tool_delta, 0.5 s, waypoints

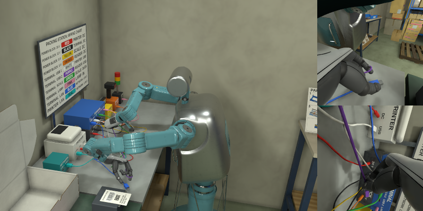R -243 888 1710, -8 64 76, -97 14 -21, 0, tips 16 39 125, 17 50 125, 6 44 65. L -119 932 1267, 37 71 -61, -85 0 -52, 17, tips 15 -24 125, 15 -69 125, 7 -43 74. Base. Camera 974, 2 40 92, 100 -4 0

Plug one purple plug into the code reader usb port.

R484494488t501517494i503485494m500500499 L500500500500500500499t500500500i500500500m500500500 B500500500
